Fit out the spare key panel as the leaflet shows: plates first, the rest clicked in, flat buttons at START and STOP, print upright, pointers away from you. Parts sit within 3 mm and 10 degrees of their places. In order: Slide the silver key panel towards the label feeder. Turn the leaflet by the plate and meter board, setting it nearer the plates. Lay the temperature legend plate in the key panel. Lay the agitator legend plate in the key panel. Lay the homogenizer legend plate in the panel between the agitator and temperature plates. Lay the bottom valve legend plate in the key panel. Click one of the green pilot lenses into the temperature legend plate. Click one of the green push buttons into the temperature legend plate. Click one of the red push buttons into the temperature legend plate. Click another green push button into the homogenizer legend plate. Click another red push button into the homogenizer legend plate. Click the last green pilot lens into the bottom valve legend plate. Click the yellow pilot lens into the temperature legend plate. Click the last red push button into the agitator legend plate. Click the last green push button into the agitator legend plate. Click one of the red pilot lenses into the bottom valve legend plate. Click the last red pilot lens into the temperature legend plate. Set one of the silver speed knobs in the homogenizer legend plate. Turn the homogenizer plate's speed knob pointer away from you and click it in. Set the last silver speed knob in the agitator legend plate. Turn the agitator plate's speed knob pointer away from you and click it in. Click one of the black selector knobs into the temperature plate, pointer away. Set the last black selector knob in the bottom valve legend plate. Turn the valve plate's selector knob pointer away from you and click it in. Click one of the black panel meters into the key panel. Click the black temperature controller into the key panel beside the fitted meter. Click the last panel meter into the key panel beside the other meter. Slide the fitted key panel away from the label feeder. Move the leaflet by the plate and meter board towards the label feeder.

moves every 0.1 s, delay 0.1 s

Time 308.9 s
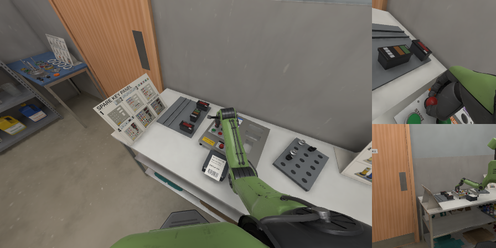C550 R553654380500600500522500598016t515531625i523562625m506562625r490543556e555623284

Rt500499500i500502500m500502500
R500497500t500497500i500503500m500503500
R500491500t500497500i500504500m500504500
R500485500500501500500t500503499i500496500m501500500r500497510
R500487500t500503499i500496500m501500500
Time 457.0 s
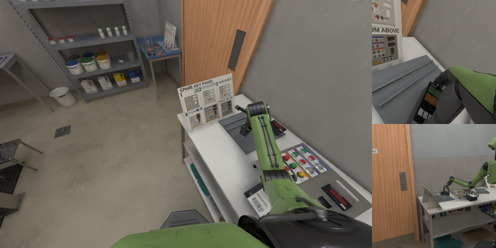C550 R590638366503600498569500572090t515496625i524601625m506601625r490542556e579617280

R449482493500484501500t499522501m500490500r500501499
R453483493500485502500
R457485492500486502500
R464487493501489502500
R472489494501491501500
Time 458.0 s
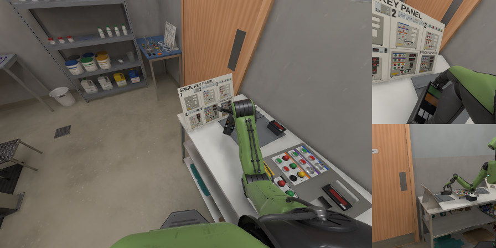C550 R563628361500600499544501590090t514496624i524601625m506601625r490543555e566622280

B500500495
B500500485
B500500473
R501500499 B500500463
B500500453
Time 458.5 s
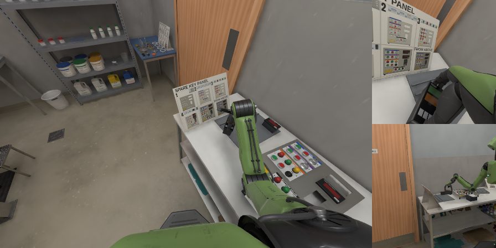C550 R563628361500600499544500590090t515496625i524601625m506601625r490543555e565622281

B500500444
R500499499 B500500436
B500500430
R501499499 B500500425
B500500422
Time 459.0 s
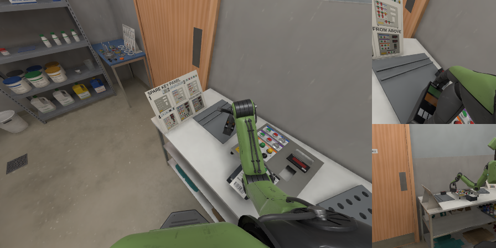C550 R563628360500600500544500590090t515496625i524601625m506601625r490543555e566622280

B500500419
B500500418
B500500418
B500500421
B500500424
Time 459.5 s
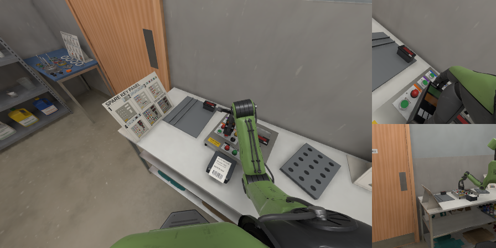C550 R563628360500600500544500590090t515496625i524601625m506601625r490543555e564622282

B500500429
B500500436
B500500443
Rt500522501m500490501 B500500452
B500500462
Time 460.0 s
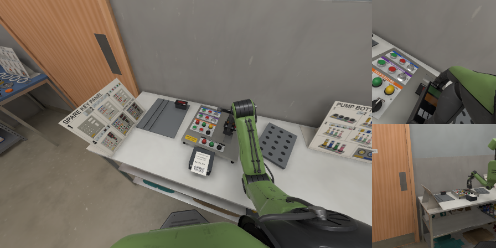C550 R563628361500600500544500590090t514496625i524601625m506601625r490543555e566622280

R499500500 B500500473
B500500483
R498499501
R499499501
hold
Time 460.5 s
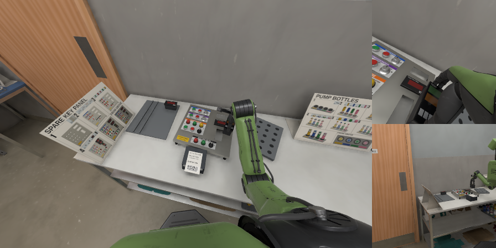C550 R563628361500600500544500590090t514496624i524601625m506601625r490543555e566622280

hold
hold
R494491500500498500500
R487483501500497501500
R481476502501495501500
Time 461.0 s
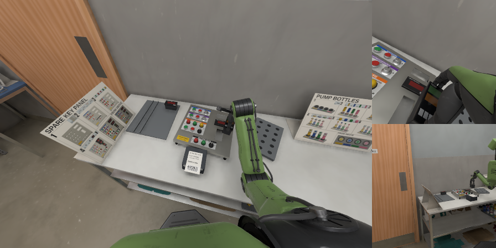C550 R561626361500600500543500590090t514496624i524601625m506601625r490543555e565622281

R479474502500494502500
R481475501500495502500
R484480501500496502500
R491488501500497501500
R496495500
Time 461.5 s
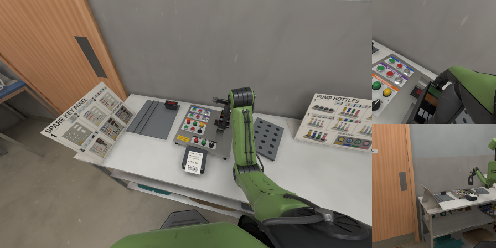C550 R552615362497600500535501594090t514496624i524601625m506601625r490543555e558619289

hold
hold
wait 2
R500501500
R500506500t502521502m500489501e500507500
R500514500e500515500
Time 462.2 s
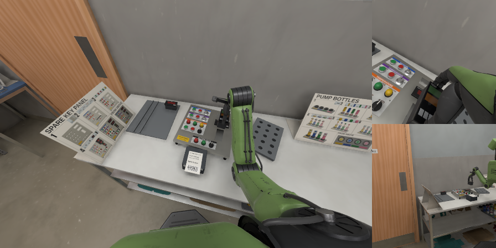C550 R552615362497600500534501594090t514496624i524601625m506601625r490543555e558619289

R500521500e500521499
R500526500e500523497
R500524500e500523498
R499521500e500522499
R499519500e500521500
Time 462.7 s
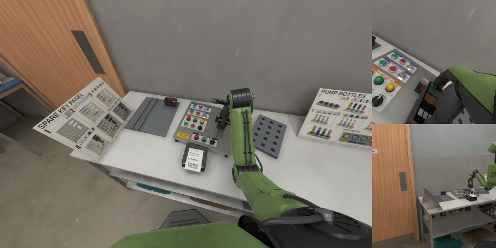C550 R552617362497600500534502594090t515495624i524600625m507600626r490543555e558619288

R500520500e500521500
R500520500e500521500
R500520500e500521500
R500519500e500521501
R500519500e500521501
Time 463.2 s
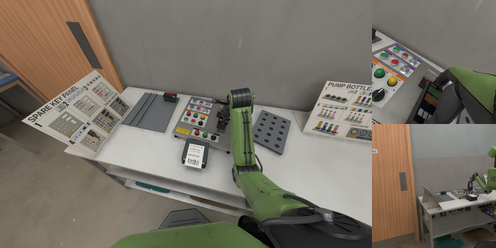C550 R552616362497600500534501594090t515495624i524600625m507600626r490543555e558620288

R500515500t500522501e500519503
R500508500e500513504
hold
hold
R499500499
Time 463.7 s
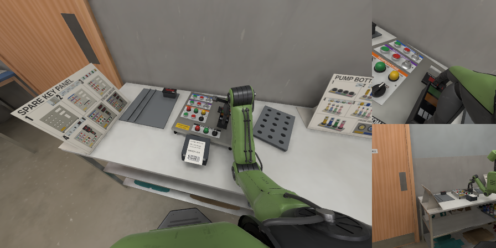C550 R552614362497600500534501594090t515496624i524600625m507600626r490543555e558618290

hold
hold
R501500500
R503501501500500499500
R505502501
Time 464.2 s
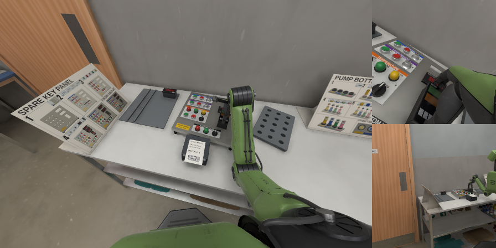C550 R552615362497600500534501594090t515496624i524600625m507600626r490543555e558618289

R505502501500500498500
R505501501
R503501501
R501502501
R500504500
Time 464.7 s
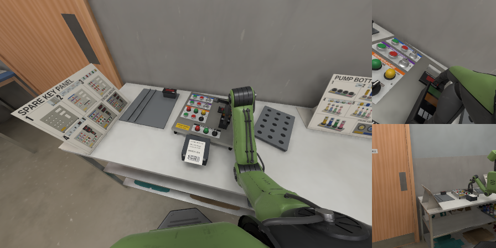C550 R554616363499600500534501594090t515496624i524600625m507600626r490543555e559619289

R500504500
R500504500
R500504500
R500503500
hold
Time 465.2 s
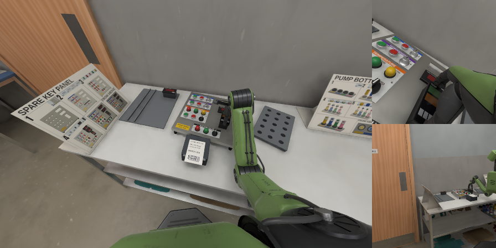C550 R554618363499600500534501594090t515496624i524600625m507600626r490543555e560619288

hold
R500500499
R500504499e500504500
R500511500e500511500
R500517500e500518501
R500518500e500520501
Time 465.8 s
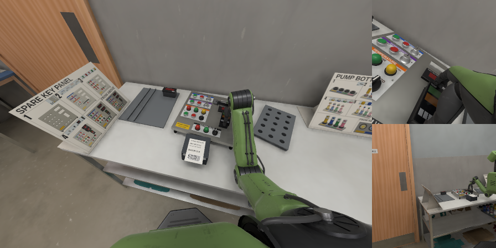C550 R555619363499600500534501594090t515496624i524600625m507600626r490543555e560619287

R500514500e500515501
hold
hold
Rt499522502i500488502m499490500
hold
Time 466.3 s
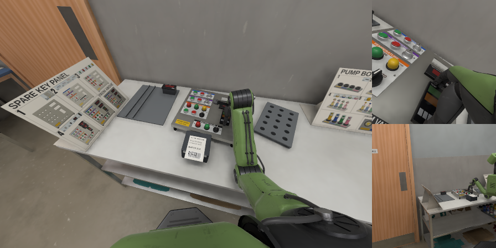C550 R555618363499600500534501594090t515495624i524600625m507600626r490543555e560620287

hold
R500501499t499516501i499492501m500493500
Rt500505500i500498500m500498500
R500500500t500499500i500501500m500501500
Rt500498500i500502500m500502500
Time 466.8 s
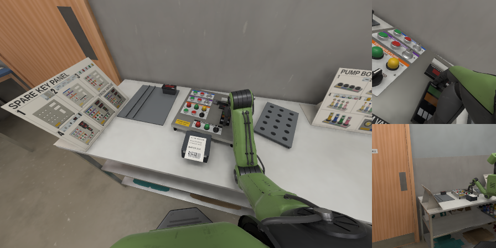C550 R555618363499600500534501594092t516494624i525601625m507601625r490543555e560620287

Rt500497500m500503500
Rt500496499i500504499m500503500r500500501
Rt500495499i499503499m499503500r500498505
Rr500499505
Rr500499505
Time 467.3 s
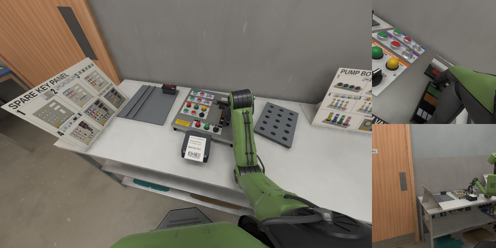C550 R554618363499600500534501594096t515488623i524605624m506605625r490542559e560620287

Rm500501500r500499505
Rr500499505
Rr500499504
R500498499
R500494499
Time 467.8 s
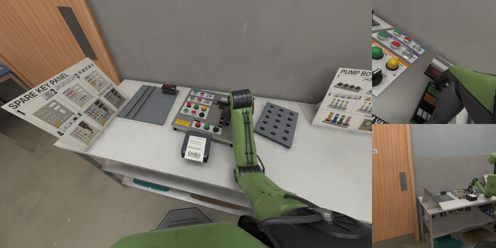C550 R554618362499600500534501594096t515487623i524606624m506606626r490540566e560620287

R500491500t500505502i500491502m500495500
R500492501t500512502i500484502m500488500
R500494500i500486501
Rt499512500i500496500m500489500
Rt499502500i500498500m500495500
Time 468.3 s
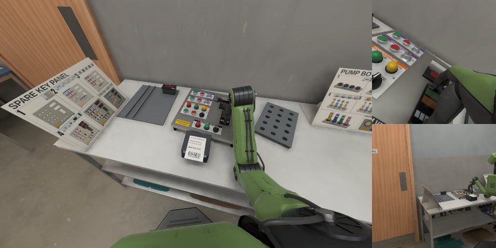C550 R554615362499600500535501594077t515500625i524591626m506594626r490540566e560618289

Rt500502500i500499500m500496500
R500501500t500501500i500500499m500499500
Rt500509500i500498500m500497500r500500499
Rt500502500i500499500m500499500r501500500
Rt500504500i500496500m500496499
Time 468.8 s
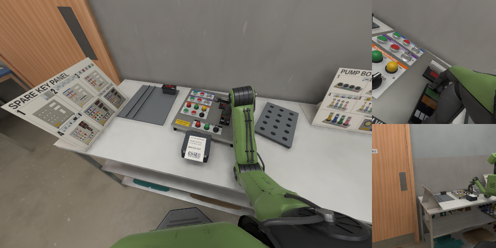C550 R554615362499600500535501594069t515506625i524590625m506589626r490540565e560618289

R500501500t500498500i500501500m500501500r500500501
R500502500i500501500m500501500
R500503500
R500505500
R500508500
R500511500i500499500m500499500
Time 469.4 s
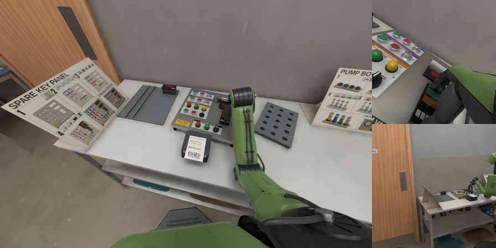C550 R554616363499600500534500594070t515505625i524589625m506589625r490540566e560619289

R500513500t500507500i500496500m500495500r500500498
R500516500t501515500i500492500m500492500r500500497
R500518500t501516500m500491500
Rt501514500i500493500m500493500r500500497
Rt501511500i500495500m500494500r500500497
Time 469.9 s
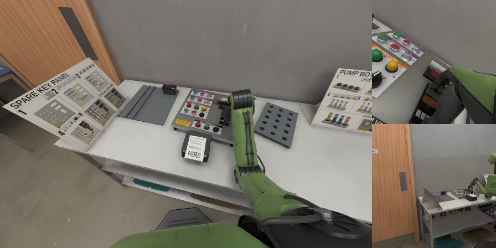C549 R555617364499600503534498594069t515504625i524588625m506589624r490540563e560620288

Rt501508500i500497500m500496501
Rt500505500i500498500m500497501r500500497
R500515500t500505500i500499500m500498501
R500506500t500503500i500501500m500500501r500500501
R500495500t500499500i500503500m500502501r500500505
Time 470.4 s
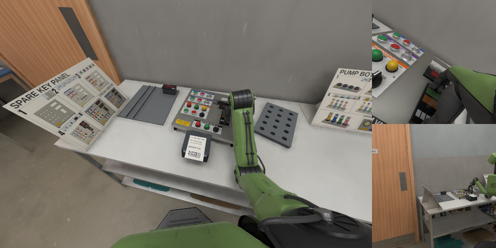C549 R555617363500600502534498594069t515504624i524588625m507589624r490540559e560619288

R500486500t500497500i500505500m500504501r500499506
R501478502500501500500t500501500i500495500m500495500r500500505
R509474509503503499500t500501500m500495500
R519473517505505498500t500501500
R530476524507508498500t500505500
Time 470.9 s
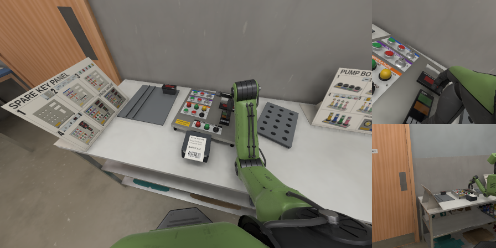C550 R558607365500600503537497593066t515504624i524585625m506586625r490540566e561615293

R539479526508510498500t500513500i499495500m500495500r500500498
R544483523507512498500t500505500i500499500m500498500r500500499
R547486519505513498500t500505500i500497500m500496500
R551492514503515499500t500498500i500502500m500501500r500500501
R553497508500516500500t500498500
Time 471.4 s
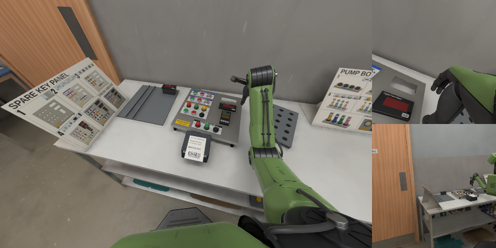C550 R582598378505599513557486581054t515512624i524581625m506582625r490540565e575604299

R551502500497517501500
R548505495495517502500
R545507492493517503500
R544506493494516503500
R544502498497514502500
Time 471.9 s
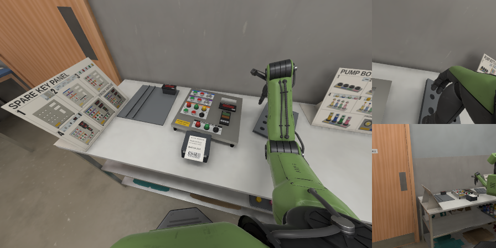C550 R604600376503600503578496563058t515510624i523583625m506584625r490540566e583597299

R542500501500512502500
R533502497500511502500
R522505493499509502500
R511504494
R504501497499501500500
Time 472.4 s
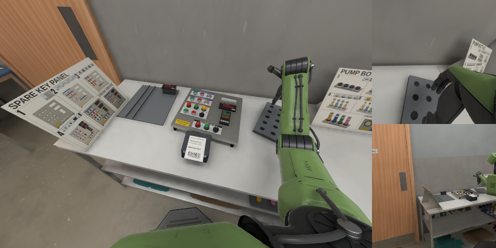C550 R621601375499600500589500546058t515510624i523583625m506584625r490540566e589589299

R500500499
hold
hold
B500500505
B499500513
B498500524
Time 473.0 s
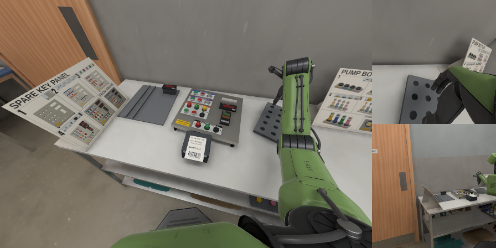C550 R622601375500600500589500546058t515510624i523583625m506584625r490540566e590589299

R498500500 B498500533
R498500500 B498500542
B497500549
R499500501 B496500557
B496500563
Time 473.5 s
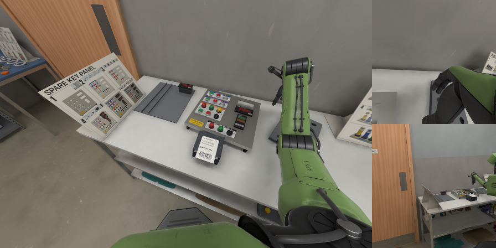C550 R621602375500600500589501546058t515510624i523583625m506584625r490540566e591589297

B496500569
R499500500 B495500574
B495500578
R499500500 B495500581
B495500583
